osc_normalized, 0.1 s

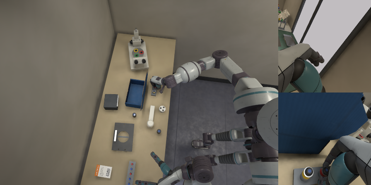R 605 -492 42, 0 1 -100, 73 -69 -1, 14, tips 21 34 153, 23 82 155, 9 54 93. L 690 180 578, 78 -42 -47, -47 -88 1, 119, tips 21 14 152, 30 -130 154, 6 -130 154. Base. Camera 709 177 1518, 2 -38 -92, -100 -2 -2

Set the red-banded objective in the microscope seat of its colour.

[0.000, 0.000, 0.000, 0.000, 0.000, 0.000, 0.85, -0.001, 0.007, 0.000, 0.001, -0.008, 0.000, 0.000, 0.000, 0.000, 0.000, 0.000, 0.000, 0.000, 0.000, 0.000, -1.00, 0.000, 0.000, 0.000, 0.000, 0.000, 0.000, 0.000, 0.000, 0.000, 0.000, 0.000, 0.000]
